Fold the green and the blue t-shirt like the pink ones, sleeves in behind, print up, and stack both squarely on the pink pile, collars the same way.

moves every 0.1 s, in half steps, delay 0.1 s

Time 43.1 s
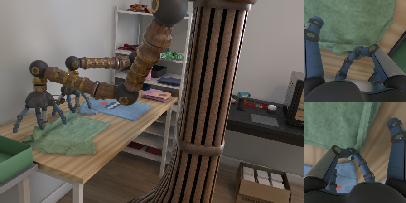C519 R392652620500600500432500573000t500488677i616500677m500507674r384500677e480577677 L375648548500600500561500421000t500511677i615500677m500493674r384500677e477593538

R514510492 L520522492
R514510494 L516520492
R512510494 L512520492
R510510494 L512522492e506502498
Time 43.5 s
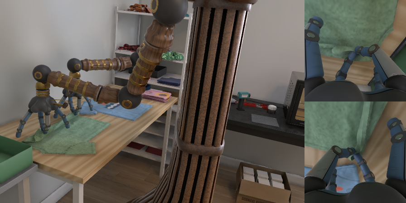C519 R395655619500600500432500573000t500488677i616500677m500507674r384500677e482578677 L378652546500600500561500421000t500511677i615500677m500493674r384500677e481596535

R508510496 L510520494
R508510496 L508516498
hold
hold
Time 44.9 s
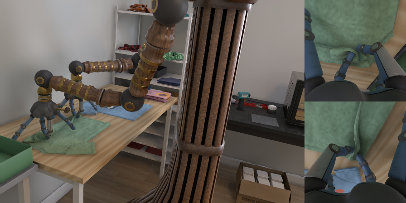C519 R398657617500600500432500573019t500480678i643500660m500519678r359500661e484580676 L381657544500600500561500421019t500520679i639500664m500481678r358500661e484598532

R506498494t500495500m500504500 L506498494t500504500m500496500
R504498494t500498500m500502500 L506498494t500502500m500498500
R504498494t500495500m500505500 L504498494t500505500m500494500
R506498494t500498500m500502500 L504500494t500502500m500498500
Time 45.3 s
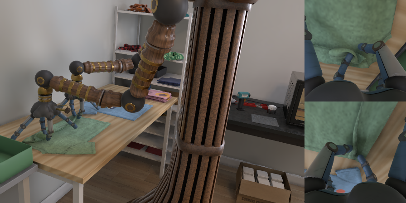C519 R398657617500600500432500573030t500475679i646500658m500524679r355500658e484580676 L382657543500600500561500421028t500524679i646500658m500476679r354500658e485599531

R506498494t500495500m500506500 L506500494t500506500m500494500
R506498494t500496500 L506498494t500504500
hold
hold
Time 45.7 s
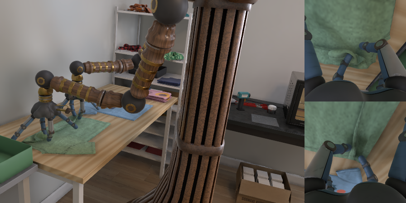C519 R399657616500600500432500573039t500471679i646500658m500529679r355500658e485580676 L383657542500600500561500421039t500530679i646500658m500471679r354500658e486599530

hold
hold
hold
R508498494 L510498496
R516498492 L518498496
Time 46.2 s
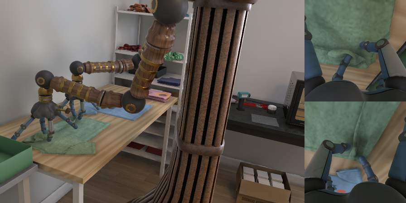C519 R399657616500600500432500573042t500469679i646500658m500531679r355500658e485580675 L382657542500600500561500421041t500531679i646500658m500469679r354500658e485599530

R520498492 L520498494
R520496494 L520498496
R518496494e504498506 L520498496
R518498494 L518498494
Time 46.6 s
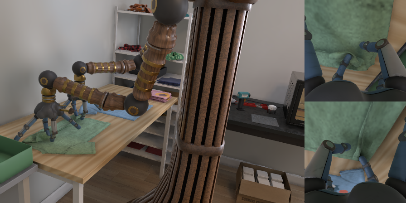C519 R403657614500600500432500573042t500469679i646500658m500531679r355500658e487581676 L387656542500600500561500421041t500531679i646500658m500469679r354500658e489601527

R518498494 L518498494
R518498492 L520498496
R518498492 L520498496
R518498492 L520496494
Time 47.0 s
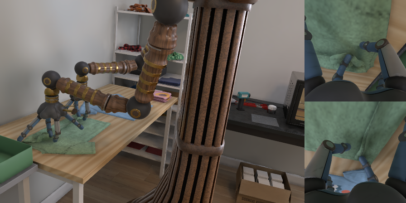C519 R407657613500600500432500573042t500469679i646500658m500531679r355500658e489582677 L391656541500600500561500421041t500531679i646500658m500469679r354500658e492603523

R518496492 L520498494
R518496494 L518498496
R518498494 L518498496
R516498492 L518498494
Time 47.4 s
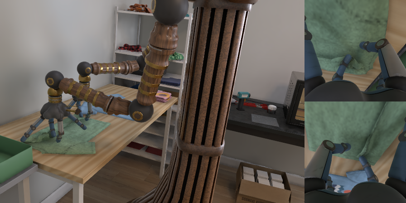C519 R411657612500600500432500573042t500469679i646500658m500531679r355500658e492582677 L394656540500600500561500421041t500531679i646500658m500469679r354500658e495605519

R512498494 L512498496
hold
hold
hold
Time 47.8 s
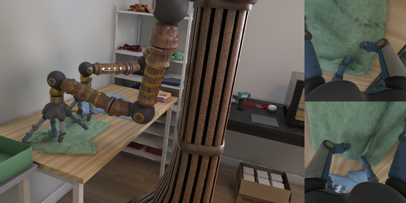C519 R413657611500600500432500573042t500469679i646500658m500531679r355500658e493583677 L396656540500600500561500421041t500531679i646500658m500469679r354500658e496605517

hold
hold
hold
R504494498500496500500 L500492498e498496516
R506488498500490500500 L496484498
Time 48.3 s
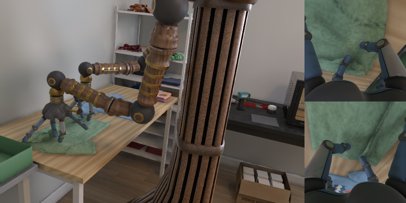C519 R413657611500600500431500573042t500469679i646500658m500531679r355500658e493583677 L396656540500600500561500421041t500531679i646500658m500469679r354500658e496605517

R508486498500488500500 L494480500
R508484498500490500500 L492478500
R508484498500490500500 L490478500
R508484496500488500500 L486478500
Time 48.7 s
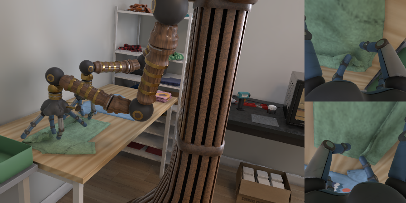C519 R414654611500600500426500567042t500469679i646500658m500531679r355500658e493581679 L395652540500600500561500421041t500531679i646500658m500469679r354500658e495604521

R510482496500486500500 L482480502
R510482496500486500500 L478484504
R512484496500486500500e490482514 L472488504
R512484496500484500500 L468490504
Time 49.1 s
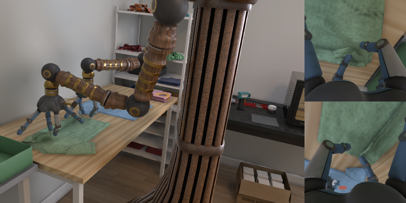C519 R416651611500600500420500560042t500469679i646500658m500531679r355500658e492579682 L390648541500600500561500421041t500531679i646500658m500469679r354500658e490602526

R512484496500484500500 L466494504
R514484494500484500500 L466500504
R516484494500484500500 L468506504
R518486496500484500500 L470510504
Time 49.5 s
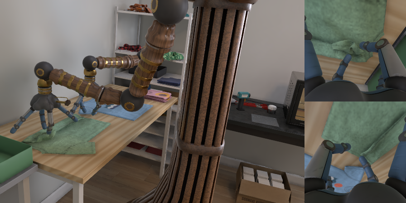C519 R418647610500600500412500548042t500469679i646500658m500531679r355500658e491575685 L382647542501600500561500421041t500531679i646500658m500469679r354500658e484598532

R520488494500484498500 L476514502
R520490492500484498500 L480516502
R520490492500484500500 L486520502e488492512
R522490494500484500500 L490522500
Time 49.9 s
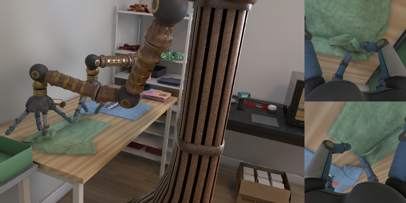C519 R422645609500600499407500536042t500469679i646500658m500531679r355500658e491573687 L376651543501600500561499421041t500531679i646500658m500469679r354500658e479595534

R522494494502484500500 L494522500
R522494490500484500500 L494522498
R522496490500484500500 L496522500
R524496492500484500500 L498518500
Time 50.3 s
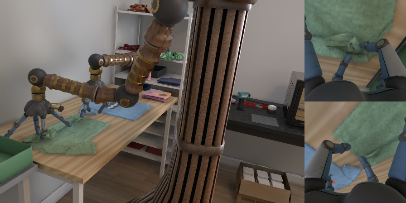C519 R427643608500600500403500524042t500469679i646500658m500531679r355500658e491571690 L374656544500600500561499421041t500531679i646500658m500469679r354500658e478595535

R524498492500484500500 L506510496
R524498492500484498500 L514502492
R524498490500486498500 L518498492
R522498490500486500500 L518498494
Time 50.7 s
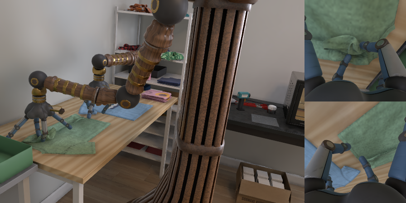C519 R432643607500600500401500512042t500469679i646500658m500531679r355500658e492568692 L375658543500600500561500421041t500531679i646500658m500469679r354500658e479596534

R522500492500486500500 L520500492
R522500492500488500500 L522500492
R520498492500488500500 L522500490
R518500494500488500500 L524500490
